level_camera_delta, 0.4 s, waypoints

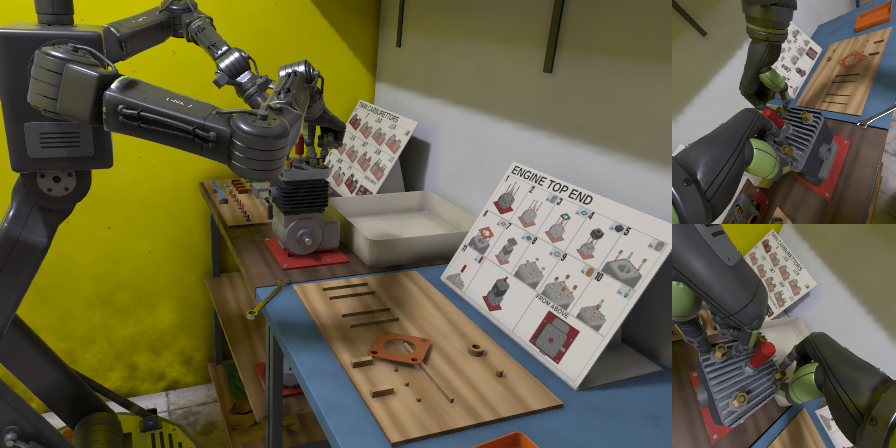R -25 319 1264, 0 100 9, 54 -8 84, 7, tips 15 31 124, 15 63 125, 7 43 66, -10 41 59, -22 39 53. L -117 318 1307, 9 99 -8, -95 11 30, 8, tips 15 -30 125, 15 -64 126, 6 -44 73, -10 -40 65, -22 -40 57. Base. Camera 559, 2 35 94, 100 -4 0

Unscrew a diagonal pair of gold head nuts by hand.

R501500500500533500501t500500500i500499501m499500506r500499506l500500504 L501499501498531496499t500500500i500500500m500500501r500500501l501500502
